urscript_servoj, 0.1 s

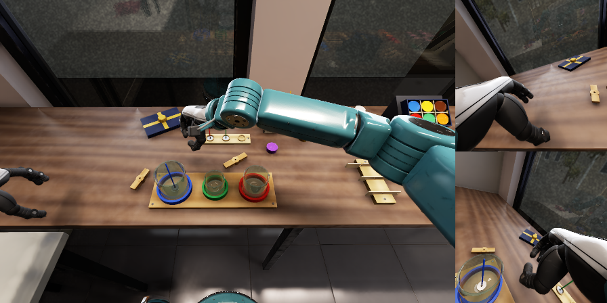R joints 75 15 -80 93 49 -55 58, 492 103 988, -11 33 -94, 86 50 8, 7, tips 18 31 106, 18 62 108, 6 43 74. L joints -28 35 41 134 49 -67 31, 350 426 964, 24 -27 -93, -90 -41 -11, 73, tips 15 -3 124, 21 -91 126, 4 -91 125. Torso joints 342. Base. Head 0 51. Camera 132 0 1392, 63 0 -78, 0 -100 0
servoj([1.3069, 0.2543, -1.3930, 1.6315, 0.8636, -0.9526, 1.0062]) # right
rq_move(238) # right
set_thumb([0.018, 0.031, 0.106]) # right
set_index([0.018, 0.062, 0.108]) # right
set_middle([0.006, 0.043, 0.074]) # right
servoj([-0.4866, 0.6077, 0.7217, 2.3454, 0.8623, -1.1673, 0.5395]) # left
rq_move(60) # left
set_thumb([0.015, -0.003, 0.124]) # left
set_index([0.021, -0.091, 0.126]) # left
set_middle([0.004, -0.091, 0.125]) # left
set_torso([0.342])
set_base([0.000, 0.000, 0.0000])
set_head([-0.0004, 0.8915])

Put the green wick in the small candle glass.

servoj([1.2910, 0.2800, -1.3719, 1.5742, 0.7974, -0.9631, 1.0823]) # right
rq_move(237) # right
servoj([-0.4869, 0.6063, 0.7183, 2.3436, 0.8594, -1.1649, 0.5380]) # left
rq_move(59) # left
set_thumb([0.015, -0.002, 0.125]) # left
set_index([0.021, -0.090, 0.125]) # left
set_torso([0.343])
